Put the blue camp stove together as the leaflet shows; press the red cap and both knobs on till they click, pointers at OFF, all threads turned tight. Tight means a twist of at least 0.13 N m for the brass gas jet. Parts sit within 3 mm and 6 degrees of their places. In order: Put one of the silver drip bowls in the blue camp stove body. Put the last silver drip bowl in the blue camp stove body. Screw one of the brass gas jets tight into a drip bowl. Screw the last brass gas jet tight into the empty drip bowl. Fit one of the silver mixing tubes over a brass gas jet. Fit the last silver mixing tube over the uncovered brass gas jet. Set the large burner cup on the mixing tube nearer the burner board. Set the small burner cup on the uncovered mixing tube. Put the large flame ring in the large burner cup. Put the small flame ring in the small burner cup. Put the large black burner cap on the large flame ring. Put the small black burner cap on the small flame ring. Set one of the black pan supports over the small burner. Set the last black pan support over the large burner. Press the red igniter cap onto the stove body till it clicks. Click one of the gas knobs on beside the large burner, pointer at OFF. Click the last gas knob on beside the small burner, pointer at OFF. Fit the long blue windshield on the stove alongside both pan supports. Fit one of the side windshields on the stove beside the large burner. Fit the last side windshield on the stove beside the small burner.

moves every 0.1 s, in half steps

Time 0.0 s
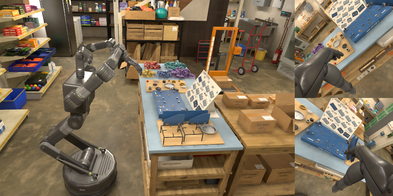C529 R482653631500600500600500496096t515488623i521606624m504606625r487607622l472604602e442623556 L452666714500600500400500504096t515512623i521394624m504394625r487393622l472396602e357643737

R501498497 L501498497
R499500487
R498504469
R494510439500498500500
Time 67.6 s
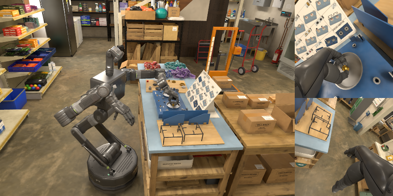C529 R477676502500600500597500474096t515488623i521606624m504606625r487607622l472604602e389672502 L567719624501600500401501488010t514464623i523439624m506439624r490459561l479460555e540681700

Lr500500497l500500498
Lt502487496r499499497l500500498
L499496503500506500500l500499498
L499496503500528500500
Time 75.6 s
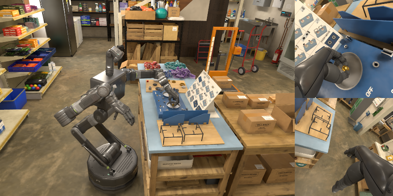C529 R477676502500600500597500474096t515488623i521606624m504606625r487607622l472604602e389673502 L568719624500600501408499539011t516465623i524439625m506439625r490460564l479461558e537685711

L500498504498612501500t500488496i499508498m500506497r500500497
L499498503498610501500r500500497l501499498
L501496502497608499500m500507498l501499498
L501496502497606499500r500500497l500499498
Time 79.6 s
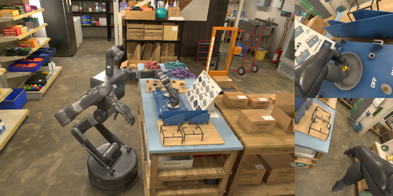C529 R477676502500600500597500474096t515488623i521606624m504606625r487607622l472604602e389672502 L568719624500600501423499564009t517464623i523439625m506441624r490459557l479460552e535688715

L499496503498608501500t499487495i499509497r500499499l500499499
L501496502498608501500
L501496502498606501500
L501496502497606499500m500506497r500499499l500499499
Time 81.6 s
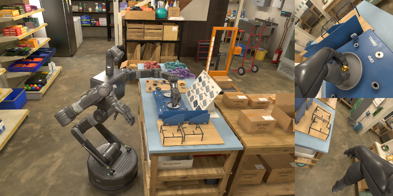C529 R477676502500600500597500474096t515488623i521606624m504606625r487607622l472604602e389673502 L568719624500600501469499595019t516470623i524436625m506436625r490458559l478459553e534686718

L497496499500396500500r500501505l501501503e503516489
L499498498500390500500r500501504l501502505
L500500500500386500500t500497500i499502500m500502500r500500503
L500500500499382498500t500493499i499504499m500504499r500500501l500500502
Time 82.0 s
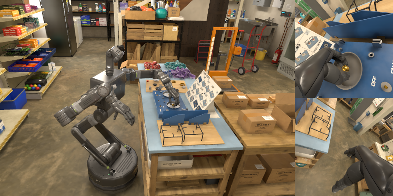C529 R477676502500600500597500474096t515488623i521606624m504606625r487607622l472604602e389672502 L568719624499600500413499550020t515471624i524436626m507436625r490460564l479461558e536688713

L500498500499392498500t500495500i500506500m500505500r500500502l500500501
L499498498502410499500t500499500i500502500m500502500e525494422
L498498501503456501500t500497499i500502499m500502499r499500500e514476461
L499498503503514501500t501490497i499504498m499504498r500500497l500499498
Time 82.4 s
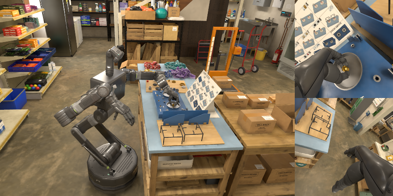C529 R477676502500600500597500474096t515488623i521606624m504606625r487607622l472604602e389673502 L568719623500600500400500494013t515467624i524439625m507438625r490460566l479461559e540687700

L499498505501564502500t502486495i499507497m499507496l501500497
L500498507500596500500r500500497l501499497
L500498507500610500500t500487495i499507498m500507497r500500497l501499498
L500496504500614500500t499488496r500500497l500500498
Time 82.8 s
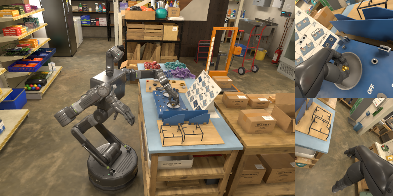C529 R477676502500600500597500474096t515488623i521606624m504606625r487607622l472604602e389673502 L567719624500600501412499547009t517464623i524440625m506440624r490460562l479460556e536687713

L500496504498612501500t498488496i498508498r500500497l500500498
L502496503497610499500r500500497l500500498
L502496503497608499500
L501498502497608499500t498488496r500499497l500499498
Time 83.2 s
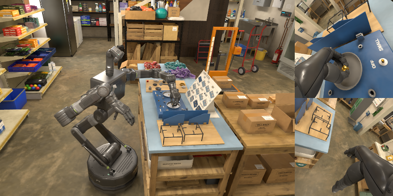C529 R477676502500600500597500474096t515488623i521606624m504606625r487607622l472604602e389673502 L568719624500600501467499594009t517464623i524440625m506440624r490460559l479460554e534688718

L501498502498608501500
L501498502498610501500
L501498502498614501500t498488496r499499499l500499499
L500498500498618501500e531482400
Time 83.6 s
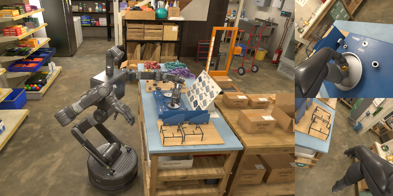C529 R477676502500600500597500474096t515488623i521606624m504606625r487607622l472604602e389673502 L568719624500600500540500592009t516464623i523441625m506440625r490459557l478459552e538690705

L500498500500612500500t499491497i499505498m500505498
L500496500500598500500t500497499i500501499m500501499r501500500
L498496501500576500500t501500500i500499500m500499500l500501501
L498496501500544500500t500501500i500498500m500498500
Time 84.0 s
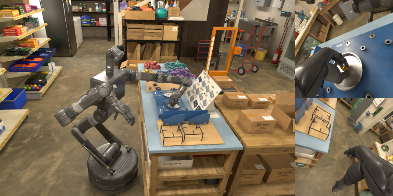C529 R477676502500600500597500474096t515488623i521606624m504606625r487607622l472604602e389673502 L569719624499600499588501547011t516466624i524440625m506439624r491458556l478458552e542686687

Lt499501500i500498500m500498500
Lt499502499i500497500m500497500
hold
L498500501m500499500
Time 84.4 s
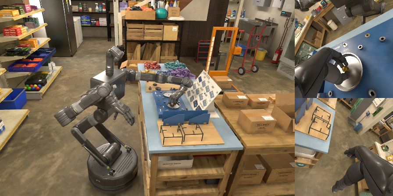C529 R477676502500600500597500474096t515488623i521606624m504606625r487607622l472604602e389673502 L568719624500600500591501540016t516468623i524437625m506436625r491458557l478459552e542686685

L498500501502484499500
L499498503502458499500e496504544
L499496505500428500500
L499496505500404500500
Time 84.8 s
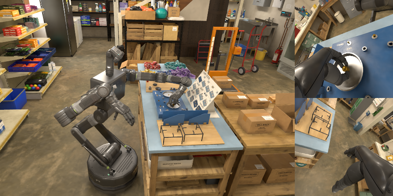C529 R477676502500600500597500474096t515488623i521606624m504606625r487607622l472604602e389673502 L568719624500600501579499562017t516469623i524437625m506436625r491458557l478459552e542687692

L498498504499388498500t500501501i500499500r499500503l501501502e474510609
L498498504499382498500t499502501m500499500r499501504l501502503
L497498502497384499500t499502501i500498500l501501505
L497498502497390499500t499502501m500499501r500501506
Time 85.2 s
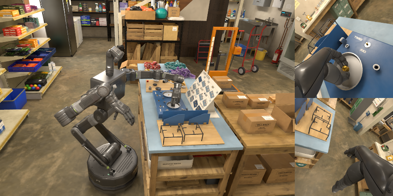C529 R477676502500600500597500474096t515488623i521606624m504606625r487607622l472604602e389673502 L568719624500600502513498599020t515470624i524436625m506435625r490459560l479461555e536688712

L496498500497394499500l500500503
L496496500497398499500r500500504
L497498499498398501500r500500502l500500502
L498498501498396501500e507504484
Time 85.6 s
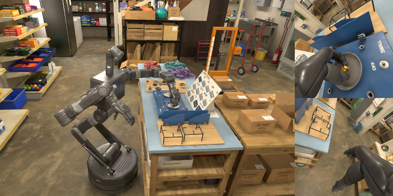C529 R477676502500600500597500474096t515488623i521606624m504606625r487607622l472604602e389673502 L568719624500600501446499584022t515472625i524435625m506435626r490460565l478461559e533686718

L500498500499390498500t500498500i500501501m500502500
L499498498499386498500t500496499i500500501m500502499
L499498498500388500500t501491498i500503499m500504498r500500498l500500498
L499498498500400500500t500495500i500505500m501505500r500500501l501500500
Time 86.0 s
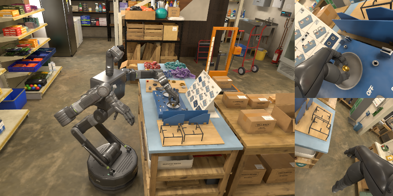C529 R477676502500600500597500474096t515488623i521606624m504606625r487607622l472604602e389673502 L567719624500600499403500524016t515468624i524435626m506437625r490460565l478461559e538687708

L500498500502426499500t500499500i500503499m501500500r500500501e520494432
L499498503503480501500t501495498i499504499m500503499r500500499l500500499
L500500504503534501500t502488495i499506498m499505497r500500497l500500497
L499500505501578502500t502489496i499505498
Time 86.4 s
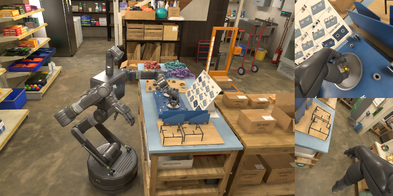C529 R477676502500600500597500474096t515488623i521606624m504606625r487607622l472604602e389672502 L568719623500600500400500505011t516465623i523439625m506439624r490460564l479461558e539686703

L499498505501602502500t501492497i500503499m500504498r500500497l501499497
L500498504500612500500t500491497i499504498r500500497
L500498504498614501500t499489496i499506498m500505498l501499498e475498559
L500498504498610501500r500500497l500500498
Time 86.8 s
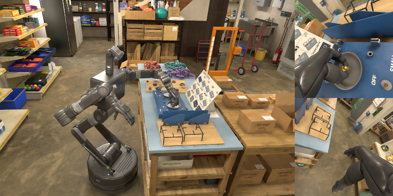C529 R477676502500600500597500474096t515488623i521606624m504606625r487607622l472604602e389673502 L568719624500600501428499569010t517464623i523439624m506439624r490460561l479460555e534687716

L502496503498608501500m500506498l500500498
L501496502497606499500r500499497l500500498
L501496502497608499500
L501498502498610501500
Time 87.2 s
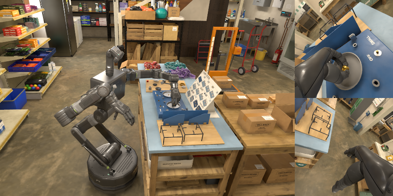C529 R477676502500600500597500474096t515488623i521606624m504606625r487607622l472604602e389673502 L568719624500600501492499600009t517464623i524439624m506439624r491459558l479460552e535688715

L500498500498612501500t498489497r499499499l500499499
L500498500498616501500
L500498500498618501500e530486394
L497498499500608500500t499494498i500503499m500503499
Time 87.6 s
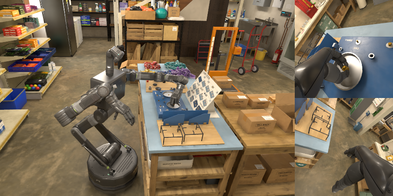C529 R477676502500600500597500474096t515488623i521606624m504606625r487607622l472604602e389673502 L569719624500600500564500577009t516464623i523440624m506439624r490459557l478459552e540689698

L497498499500592500500t501500499i500499500m500500501r501500500l500501500
L497496499502548499500t501501499m500499500e506474452
L497498502502492499500t500501499i500497500m500498499
L499498505502440499500m500498499
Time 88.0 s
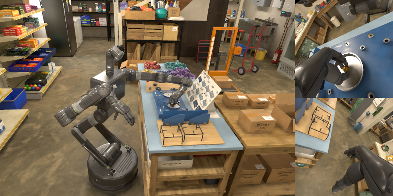C529 R477676502500600500597500474096t515488623i521606624m504606625r487607622l472604602e389672502 L568719624500600500586500551014t517468623i524438624m506439624r491459557l478460552e542685689

L499500505500406500500i500499500m500498500
L499498505500390500500i500501500
L498498504500382500500t501498500
L497498502499384498500e467492597
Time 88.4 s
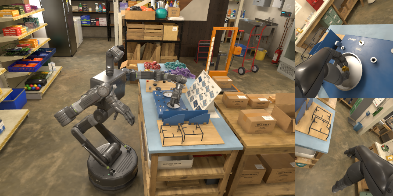C529 R477676502500600500597500474096t515488623i521606624m504606625r487607622l472604602e389673502 L568719624500600501535499594014t516467622i524438624m506437624r491459557l478460552e538688707

L497498502499388498500t500499500
L498496501499392498500
L498496501497396499500
L498498501499396498500m500501500e495506508
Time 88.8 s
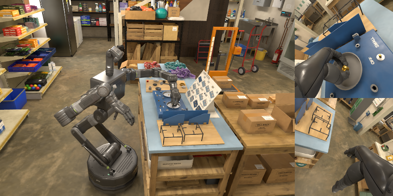C529 R476676502500600500597500474096t515488623i521606624m504606625r487607622l472604602e389673502 L568719624500600501463499593014t516466623i524438624m506436624r491459557l478460552e533685718

L497498499499392498500e508518481
L500498500499386498500t499504502i500497501m500499501r499501509l501501508
L500498500499384498500t499501501i499499501m500501500
L500498500500386500500t500495499i499502500m500503499r499500504l500500504
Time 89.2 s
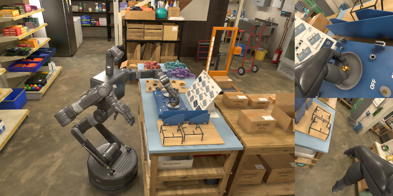C529 R477676502500600500597500474096t515488623i521606624m504606625r487607622l472604602e389673502 L567719624500600500409500542017t516468624i524436625m506436625r490460564l479461558e536687712

L499498498500400500500t501487496i499507498m500507497r500500497l500500498
L500498500500420500500t501486496i499508498m500507498r500500497l501500497
L501496502502454499500i499507498m500506498r500500497l501499498
Lt502488496r500500497l501499498
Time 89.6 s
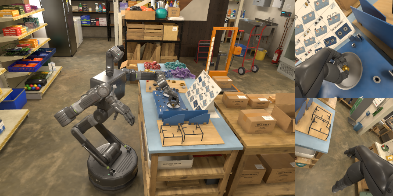C529 R477676502500600500597500474096t515488623i521606624m504606625r487607622l472604602e389673502 L567719624500600500401500489010t515464623i523439625m506439624r490460561l479460556e540688699

L499498503t503487496i499507498m500506498l500500498
L499498503r500499497l500500498
Lr500499497l500500498
L499498503500514500500t503482493i499510497m499508497l500499498
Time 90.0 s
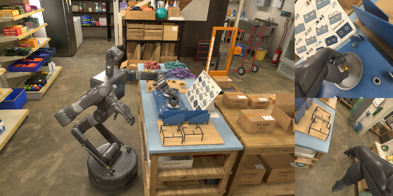C529 R477676502500600500597500474096t515488623i521606624m504606625r487607622l472604602e389673502 L567719624500600500401500488010t515464623i523439625m506440624r490459558l479460553e540688698

L501498502500538500500t503481493r500499498e492492537
L501500502498570501500t503480492i498511496m499509496l500499499
L500500504498594501500r500499499l500499499
L500500504498608501500
